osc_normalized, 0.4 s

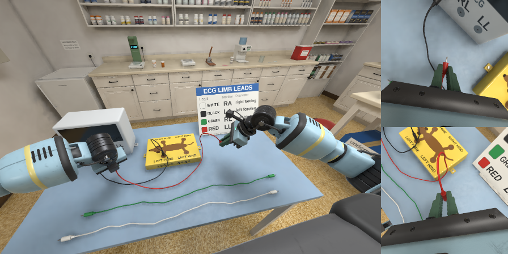R 520 -259 151, 36 40 -84, 86 -50 13, 12. L 558 233 71, 31 21 -93, 46 -89 -4, 11. Base. Camera 160 -20 572, 75 -18 -63, -24 -97 0

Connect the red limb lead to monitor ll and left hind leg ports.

[0.164, 0.451, -0.026, 0.391, -0.180, -0.160, 1.00, 0.170, 0.015, -0.013, 0.021, 0.011, -0.397, 1.00, 0.000, 0.000, 0.000]
